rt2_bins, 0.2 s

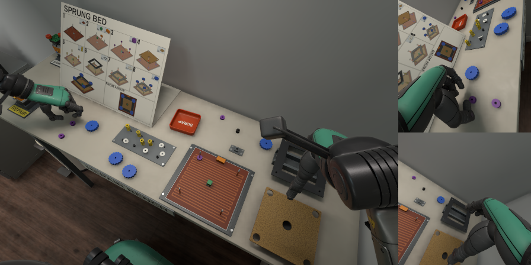R 493 -245 241, 0 0 -100, 100 0 0, 96, tips 15 -12 123, 21 106 124, 4 106 125, -13 107 122, -28 104 102. L 394 420 34, 1 -1 -100, -72 70 -1, 15, tips 17 -26 107, 17 -68 108, 6 -44 74, -10 -40 66, -21 -39 60. Base. Camera 240 -152 603, 49 26 -83, 52 -85 4

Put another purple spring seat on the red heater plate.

0 128 128 128 128 128 128 0 128 128 128 128 128 128 128 128 128 128 128 128 128 128 128 127 131 121 128 128 128 215 128 128 128 128 128 128 128 128 128 128 128 128 128 128 128 128 128 128
